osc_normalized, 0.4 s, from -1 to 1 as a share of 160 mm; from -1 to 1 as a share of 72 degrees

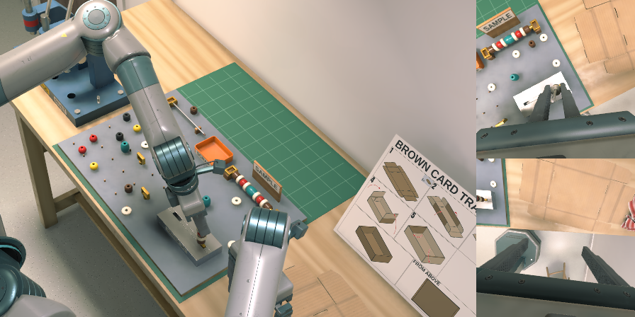R 463 -440 272, 0 0 -100, 0 -100 0, 128. L 552 -109 113, 25 -7 -97, -26 -96 0, 23. Base. Camera -8 -986 1480, 40 54 -74, 84 -54 5

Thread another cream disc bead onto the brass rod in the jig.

[0.000, 0.000, 0.000, 0.000, 0.000, 0.000, -1.00, 0.000, 0.000, 0.000, 0.000, 0.000, 0.000, 0.42, 0.000, 0.000, 0.000]
